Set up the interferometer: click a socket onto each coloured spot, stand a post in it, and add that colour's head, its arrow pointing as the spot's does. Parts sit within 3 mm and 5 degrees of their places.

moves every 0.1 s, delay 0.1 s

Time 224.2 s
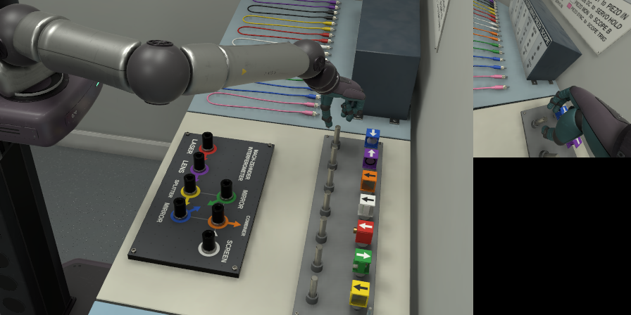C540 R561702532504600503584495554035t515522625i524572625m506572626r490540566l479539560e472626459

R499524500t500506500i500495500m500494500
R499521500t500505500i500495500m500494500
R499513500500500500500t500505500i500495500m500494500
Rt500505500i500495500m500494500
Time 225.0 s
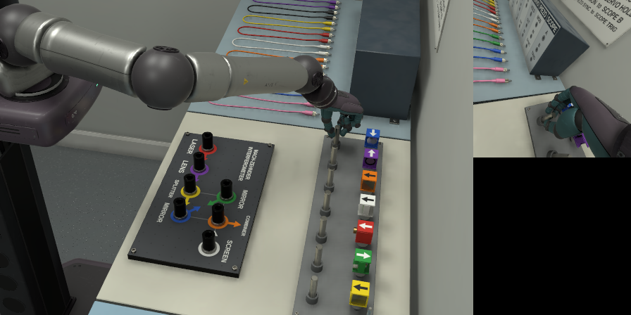C540 R562711532505600503584495553008t515535625i524559626m506557626r490540566l479539560e474630460

Rt500503499i500499500m500498499
Rt500507497i499497498m500497497r500500499l500500499
Rt501511496i499496498m500496497r500500497l500500497
Rt501513496i499494498m500495497l501500497
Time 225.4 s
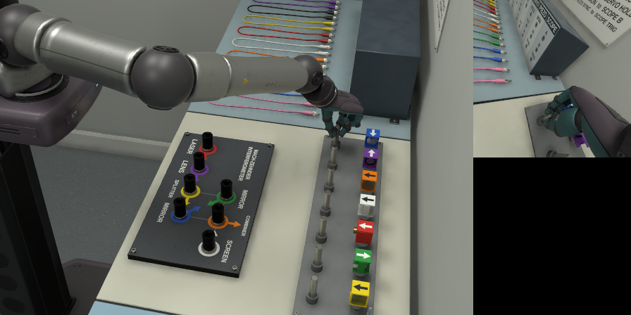C540 R562711532505600503584495553005t516537625i524557626m506555625r490540566l479539559e474630460

Rr500500497
Rt500511496i498493497m500494497r500500497l501501497
hold
Rr500500497l500500498
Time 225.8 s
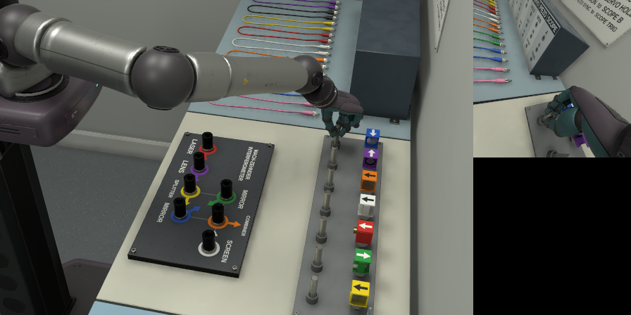C540 R562711532505600503584495553003t516538624i524557625m506555625r491540562l479539555e474630460

Rm500495498r500500497l500500498
hold
R498498499
Rr499501498l500501498
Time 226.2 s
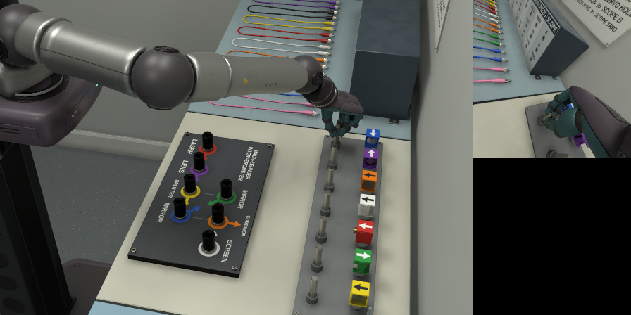C540 R562711532505600503584495553004t516538624i524558625m506554625r491540559l479540553e474629460

hold
R499499500
Rr500502499l500501499
hold
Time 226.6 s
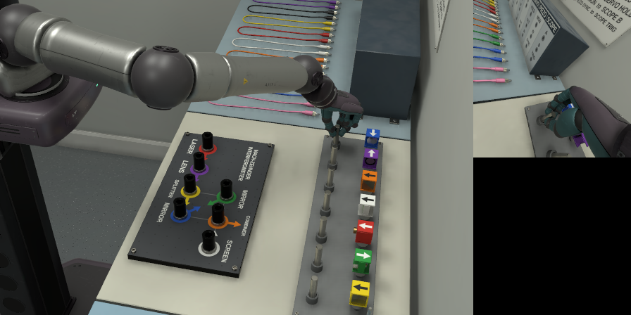C540 R562710532505600503584495553004t516538624i524558625m507554625r490541557l479541551e473629460

R498494500
R498485500e498495498
R494478500e495491495
R487477499e492486492
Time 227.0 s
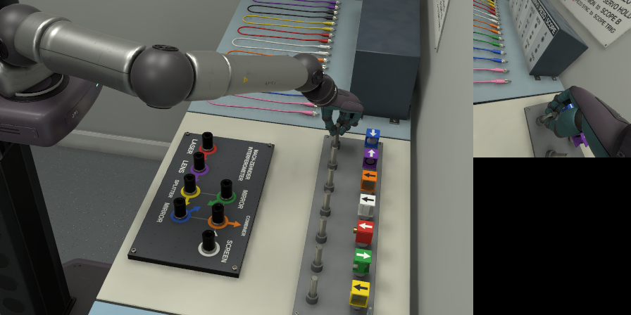C540 R561708532505600503584495553004t516538624i524558625m506554625r490542556l478541551e473627459

R476479499e488481489
R465482499e483474486
R453486498e479474483
R443488498e474471481
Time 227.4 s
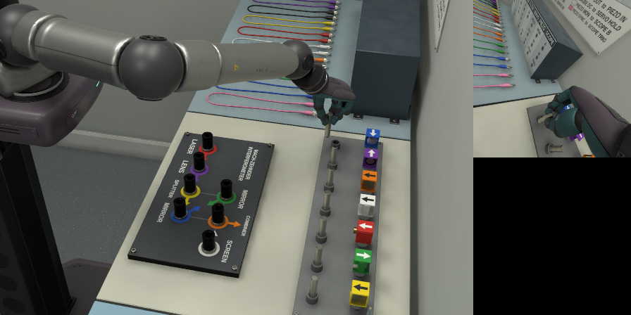C540 R552701532505600503584494553003t516538624i524557625m507554625r490542556l478541551e467619454

R437491498e471475479
R435492498e470478480
R435493498e470482481
R435492498e469487480
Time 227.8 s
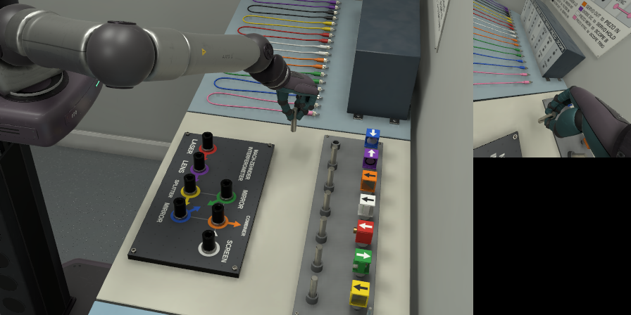C540 R531697531505600503584494553003t516538624i524557625m507554625r490542556l478541551e456610447

R435493498e468492480
R435493499e468495480
R436494499e469497482
R438495499
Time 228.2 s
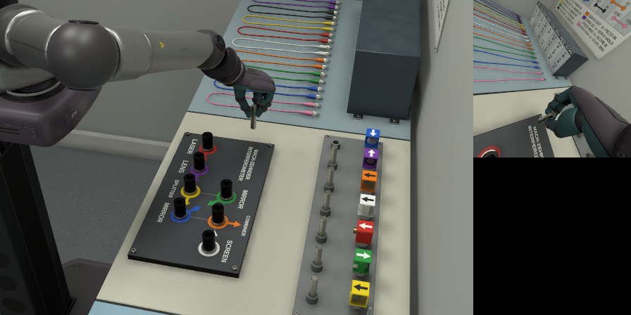C540 R507695530505600503584494553003t516538624i524557625m507554625r490542556l478541551e444608439

R445499498
R456504499
R471508499
R484508500
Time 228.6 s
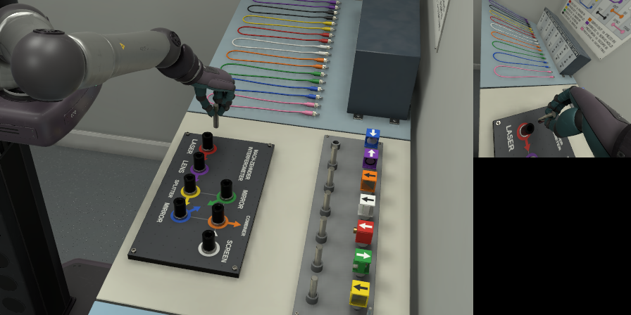C540 R489695529505600503584494553003t516538624i524557625m507554625r490542556l478541551e437611434

R494506500
hold
hold
R499500500
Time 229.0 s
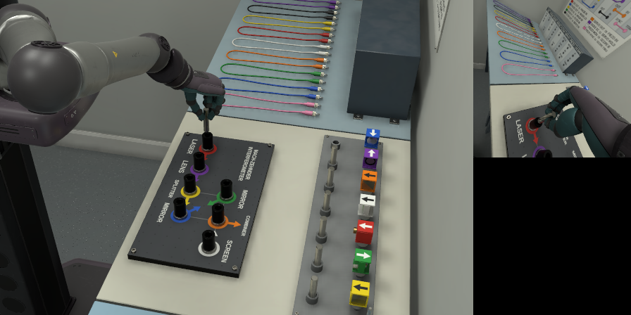C540 R487697529505600503584495553003t516538624i524557625m507554625r490542556l478541551e437613433

hold
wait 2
R498501500499500499500
R498503500499500498500
R498506500
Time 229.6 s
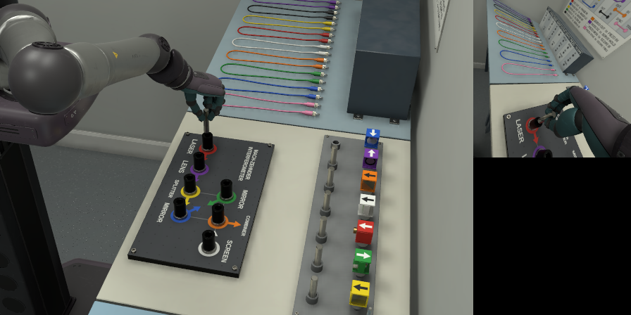C540 R487698529505600502584494554003t516538624i524557625m507554625r490542556l478541551e437614433

R499509500
R499513500
R499516500
R498516500
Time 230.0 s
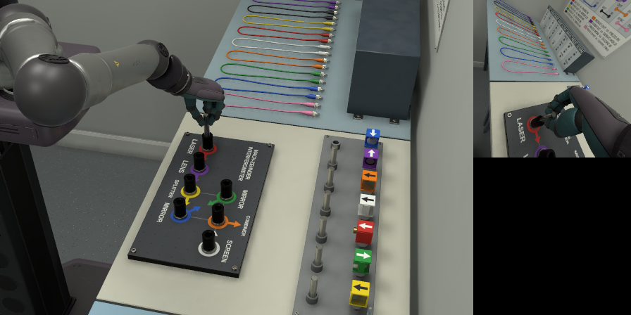C540 R487702529506600502584494553004t516538624i524557625m507554625r490542556l478541551e438619432

R498514500
R498510501
R499506501
hold
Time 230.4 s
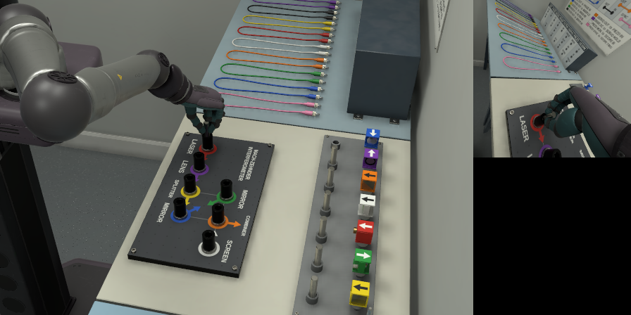C540 R487707529506600502584494553003t516538624i524558625m507554625r490542556l478541551e439625431

hold
hold
R498501500t500508497i499495498m499496498
Rt500503499i500498499m500499499
R498501500t500499500i500501500m500501500
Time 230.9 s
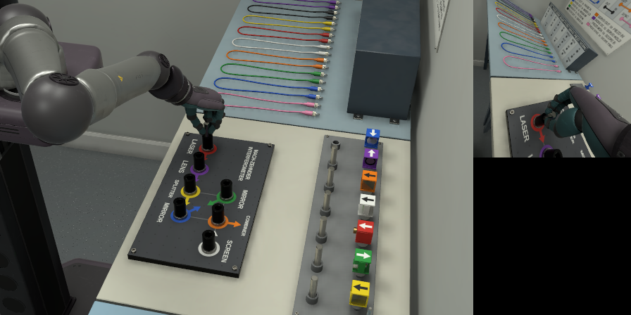C540 R487707529506600502584494553004t516538624i524558625m506555625r490542556l478541551e439625431

R499499500t500497500i500503500m501503500
R499489501t500495500i500505500m500505500
R499477501t500485500i500515500m500518500r500500503l500500503
R501471500i499513500m500519499r500499504l500499503
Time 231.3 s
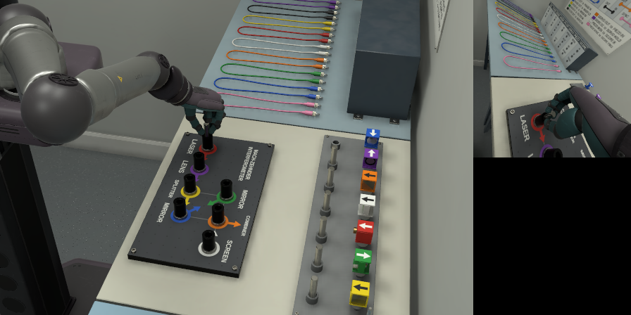C540 R486705529506600502584494553013t516534624i524562625m507559625r490542556l478541551e438621432

R505472499t499491500i499507500m500512499r500498507l501498506
R516477496m500502500l500499504
R528483494m500497501r500499505l500500503
R541490491i500499500r500500502l500500502
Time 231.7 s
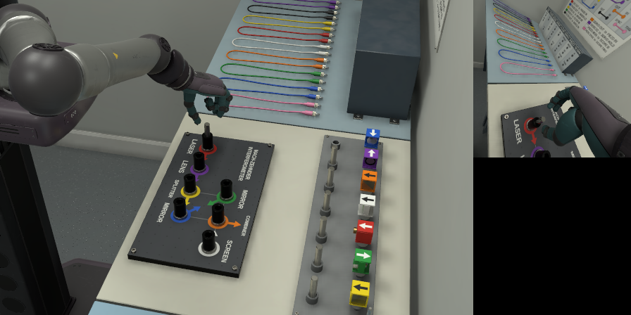C540 R491695528506600502584494553036t515522624i524572625m506573625r490540564l478540557e437610434

R552496489r500500502
R559500487
R562502486500500500500l500500501
R563502486500500500500
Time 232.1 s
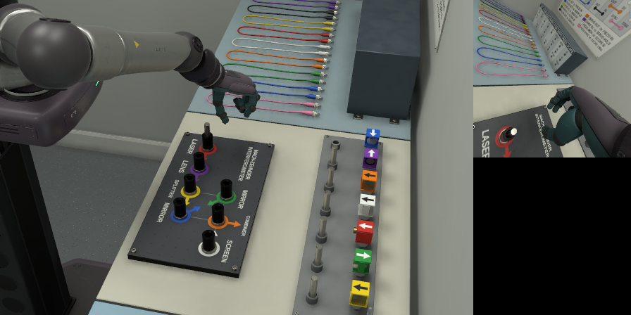C540 R509695524506600502584494554035t515522624i524572625m507572626r490540566l478540558e443604440

R563502486e526501517
R564502486500500500500l501499501e526514511
R563502485e526526507
R562503486e527534506
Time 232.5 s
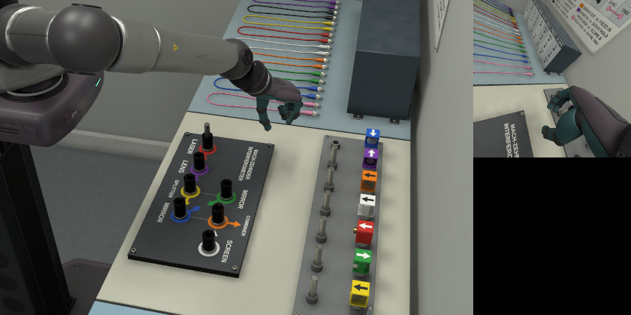C540 R532696519505600502584495554035t515522624i524572625m507572626r490540566l479539560e453608445

R559505487501500500500
R550509489
R539511490
R524511494
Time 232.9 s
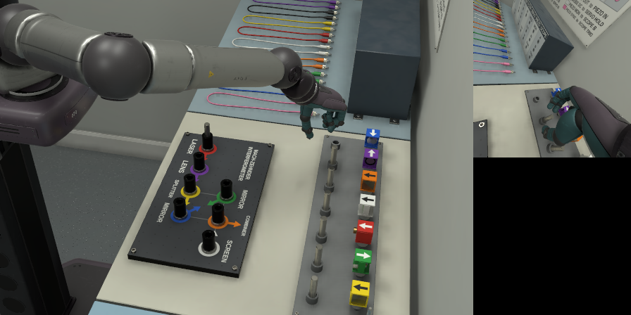C540 R553698515504600503584495554035t515522624i524572625m507572626r490540566l479539560e461620448

R511509497
R503505499
hold
hold
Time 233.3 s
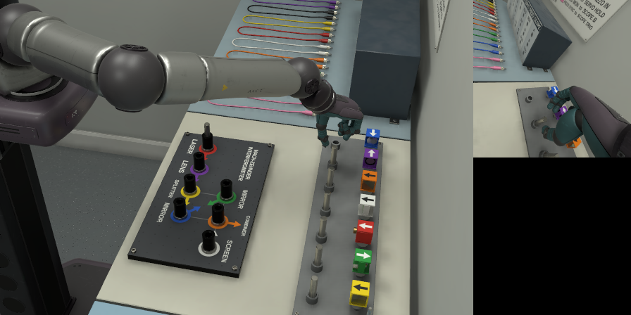C540 R557701514504600503584495554035t515522624i524572625m507572626r490540566l479539560e463623449

hold
R499510500t500504500i500495500m500494500
R499520500500499500500e503515500
R499525500t500504500i500495500m500494500e505520501
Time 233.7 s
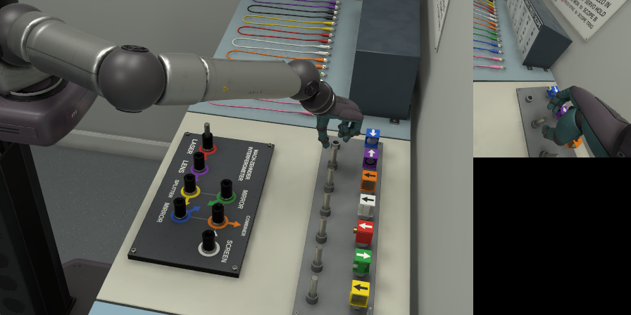C540 R558705514504600503584495554028t515525624i524568625m507567626r490540566l479539560e464625449

R499522499t500504500i500495500m500494500
R499514499t500504500i500495500m500494500
Rt500504500i500495500m500494499
Rt500504500i500495500m500494499
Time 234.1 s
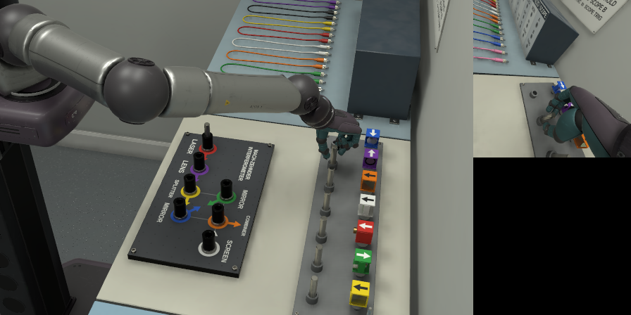C540 R558711514504600503584495554017t515529624i524562625m507560626r490540566l479539560e465629449

Rt500504500i500495500m500494500
Rt500504500i500495500
Rt500504500i500495500m500495500
Rt500504500i500495500m500495500
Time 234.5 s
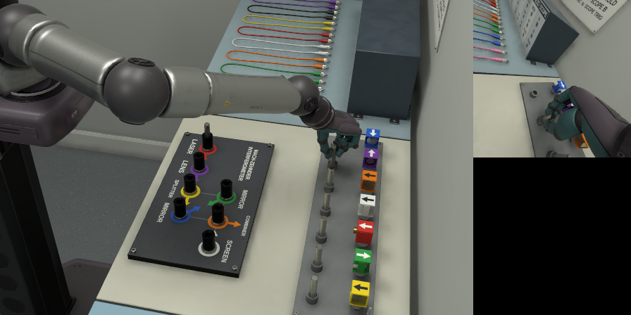C540 R558711514504600503584495554007t515533624i524557626m507555626r490540566l479539560e465629449

Rt500501499i500499499m500499499
Rt500506498i499497498m499498498r500500499l500500499
Rt501510497i499496498m499496497r500500497l500500497
Rt501511497i499494498l501500497
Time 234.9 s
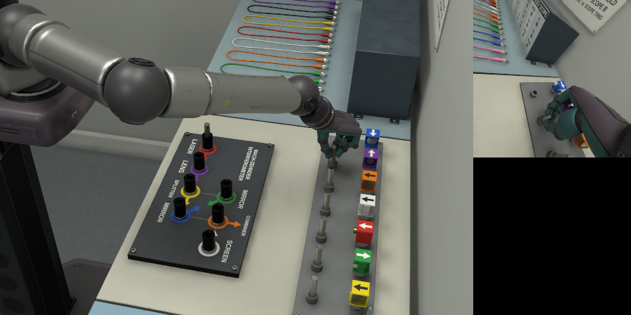C540 R558711514504600503584495554005t515535624i524556625m506553625r490540565l479539559e465629449

Rm500496498r500500497
Rt500506498m500498499r500500497l501501497
R499497500r500500497
R499489500r500500497l500500498
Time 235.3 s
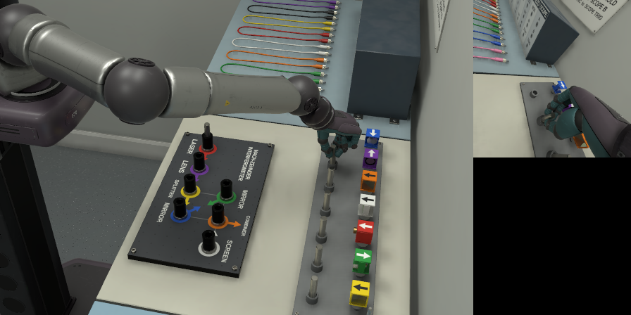C540 R558711514504600503584495554004t515535624i525556625m506552625r490540561l480540555e465629449

R497481500i498495498r500500497l500500498
R491477500
R482478500
R469481500t501509497i499494498m500498499r499501498l500501499e482477489
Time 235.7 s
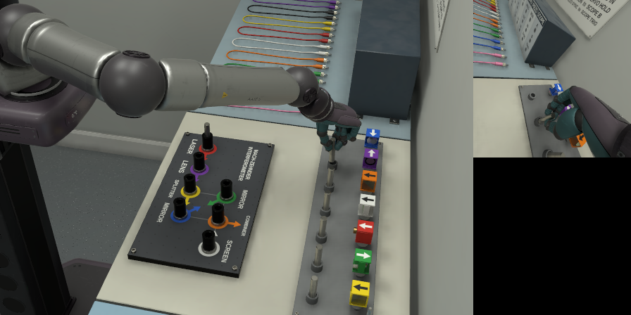C540 R555704514505600503584495554004t515535624i524556625m506552625r491540559l479540553e462623448

R458484499t502510497m500497499l500501499e476473486
R447487498i498493498l500501499e470469485
R440489497r500501499l500501499e466465486
R436491498i498492497r500502499e464465488
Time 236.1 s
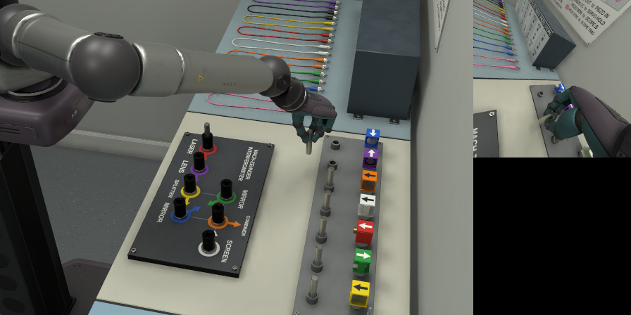C540 R538699513505600503584494554004t515536624i524556626m506552625r490541557l478541552e452611443

R435492498l500501499e463468490
R435493498e461473490
R435493498e459479489
R435493499e456485487
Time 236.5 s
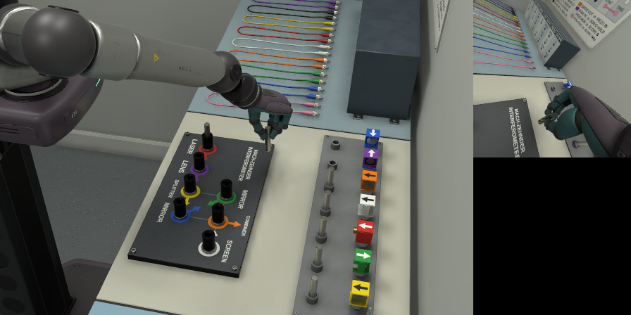C540 R515696512505600503584494554003t515536624i524556625m506552625r490542556l478542551e438601439

R435493499e454491487
R437495499e453495487
R441498498
R451503499
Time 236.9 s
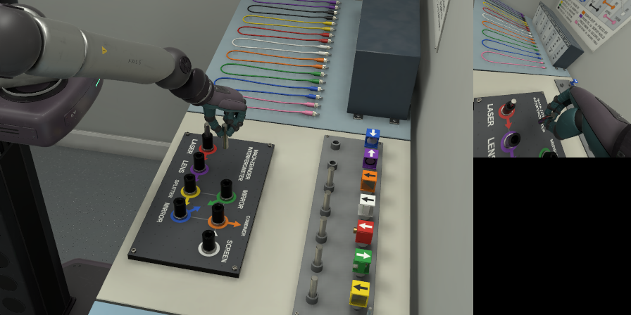C540 R493694511505600503584494554003t515536624i524556625m506552625r490542556l478542551e420599433

R463506499
R478508500
R489507500
Rt501508498m500498500r500501499
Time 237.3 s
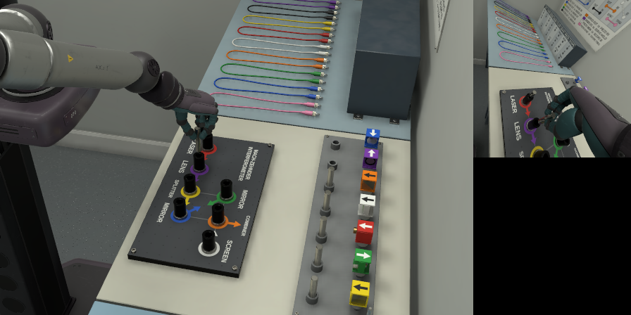C540 R483697511505600503584494554003t515536624i524556625m506552625r490542556l478542551e413603430

R499502501t500506498i498494498m500499500r500501500
hold
Rt501507498
hold
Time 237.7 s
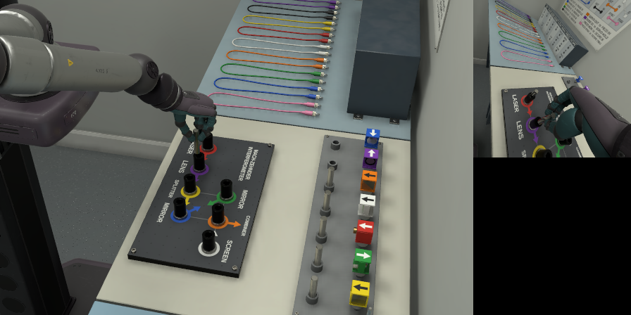C540 R483697511504600503584495554004t515535624i523556626m506552625r490543556l478542551e413604430

hold
hold
hold
R500500500
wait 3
R500501501500500501500
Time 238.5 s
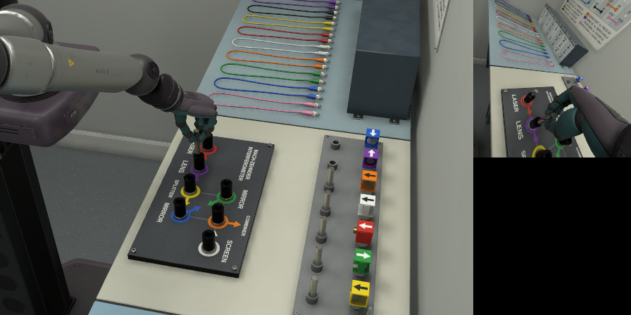C540 R483698511504600503584495554004t515535624i523556626m506552625r490543556l478542551e413604430

R502503502501500501500
R502506502501500501500
R500510501
R499514500
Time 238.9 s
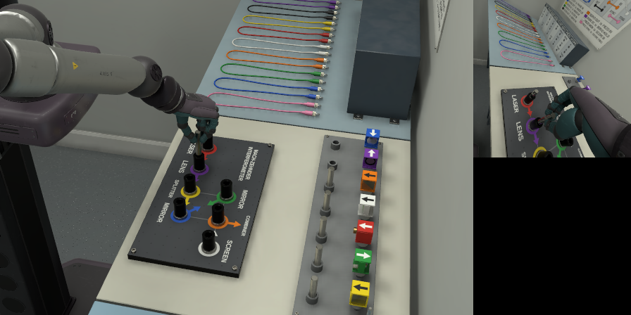C540 R483700511503600504584495554004t515535624i523556626m506552625r490543556l478542551e415606429

R499517500
R499516500
R499514501
R499509501
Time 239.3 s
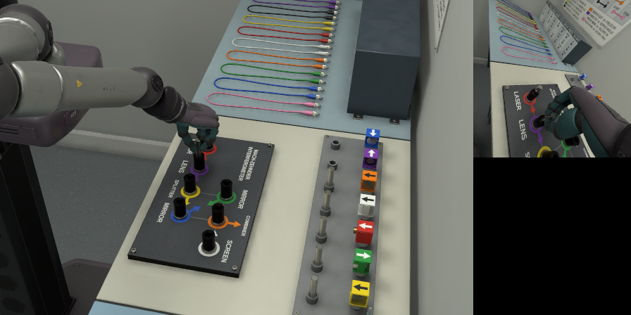C540 R483706511503600504584495554004t515535624i523556626m506552625r490543556l478542551e416615426

R499506501
hold
hold
hold
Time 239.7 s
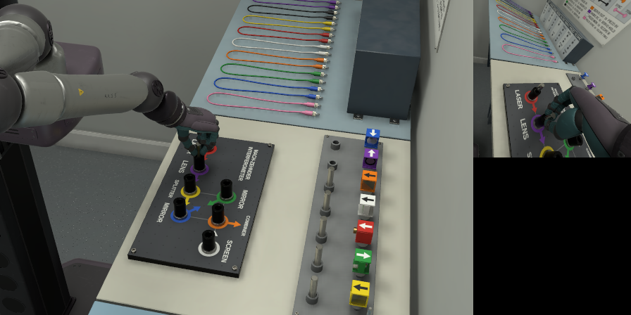C540 R483707511503600504584495554004t515535624i523556626m506552625r490543556l478542551e416617426

R499501500t500503499i499497499m500499500
Rt500499500i500499500m500499500
Rt500498500i500502500m500502500
R499499500t500496500i500504500m500505500
R499489501t500490500i500512499m500516500r500499502l500499501
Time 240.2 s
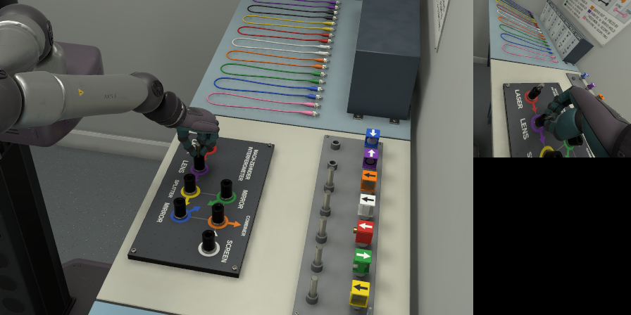C540 R483707511503600504584495554009t515533624i523558626m506554625r490543556l478542551e416617426

R500478501t500488500i500516499m500521499r500500504l501497503
R502471500t500492500i500511500m500514500r500499504l500499504
R505472499r500497504l500499503
R515477497r500498504l500501504
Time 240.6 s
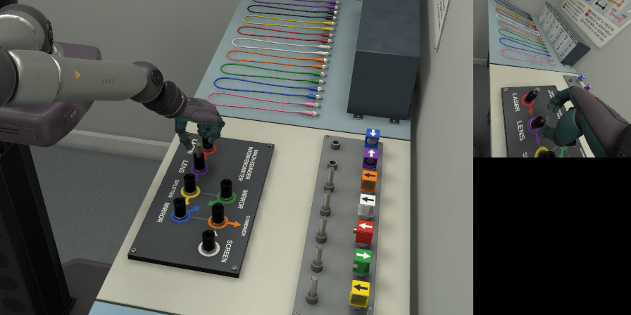C540 R484699511503600504584495554035t515522624i523572625m506572625r490541561l478540555e415605430

R527484495r500499505l501499504
R541491491l501499504
R551496489
R558499487
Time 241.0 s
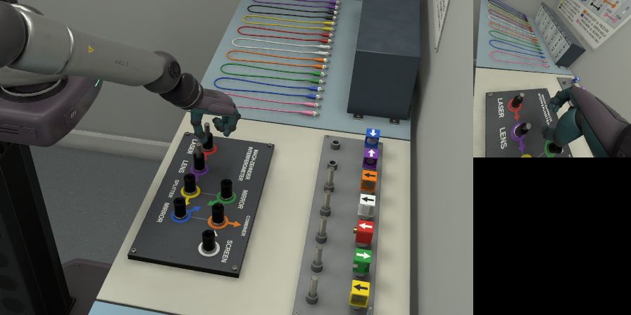C540 R497695508503600504584496554036t515522624i523572625m506572625r490540566l479539559e423594437

R562500486499501499500e535509507
R563501486e532529496
R562502485
R562502485500500499500
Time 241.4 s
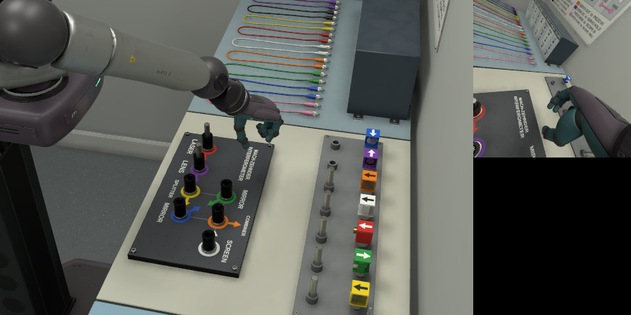C540 R520695503503600503584496554036t515522624i523572625m506572625r490540566l479539559e436601438

R562502486e531542498
R561504487e532541502
R558505487499500499500e532539506
R549508489
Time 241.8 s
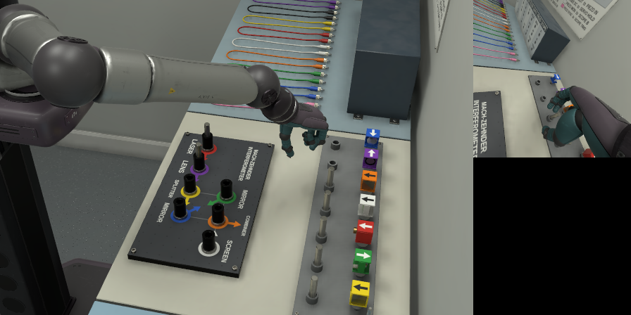C540 R542697498504600503584495554036t515522624i523572625m506572625r490540566l479539559e447616438

R538511491
R523511494
R512509497
hold
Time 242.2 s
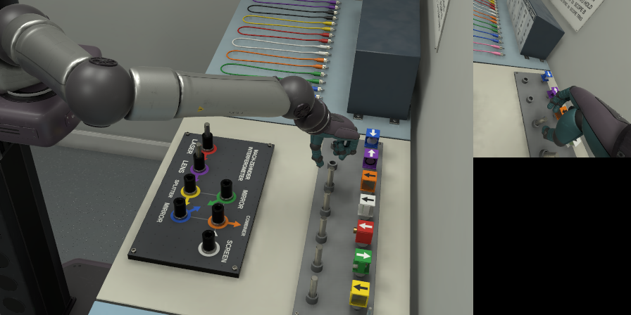C540 R553701495504600503584495554036t515522624i523572625m506572625r490540566l479539559e453624440

hold
R499500500
hold
hold
R499509500t500504500i500495500m500495500
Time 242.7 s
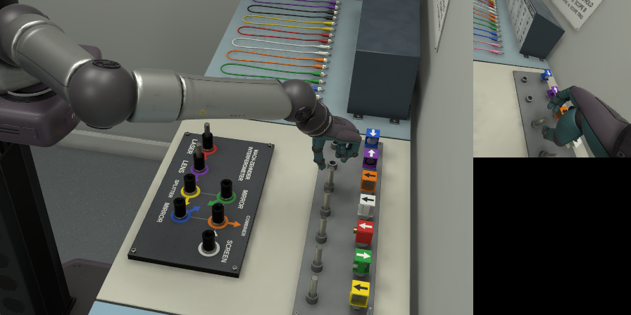C540 R554702495504600502584495554036t515522624i523572625m506572625r490540566l479539559e454624440

R499519500
R499524500501500500500i500495500m500495500
R499522500t500503500i500495500m500495500
R499513501t500503500i500495500m500495500
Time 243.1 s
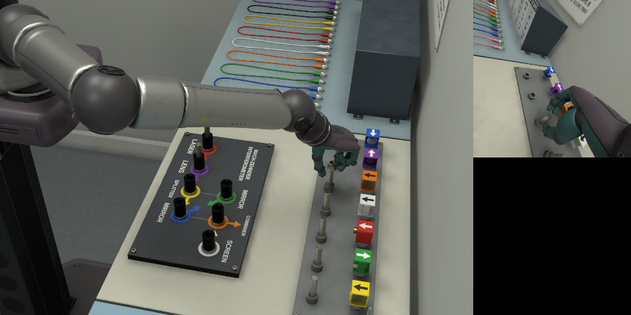C540 R554709495504600503584495554025t515526624i523566626m506566625r490540566l479539559e455628440

R498506501t500503500i500494500m500495500
Rt500503500i500494500m500495500e501504500
Rt500503500i500494500m500495500
R499499500t500504500i500494500m500495500
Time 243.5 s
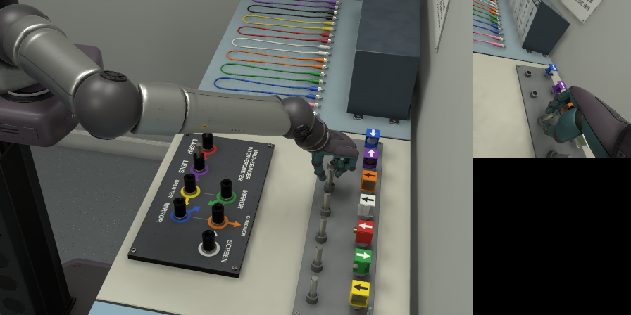C540 R553711496504600503584495554015t515529624i524559626m506560625r490540566l479539559e455630440

Rt500504500i500494500m500495500
Rt500504501i500494500m500495500
Rt500504501m500495500
Rt500505500i500499499m500500499
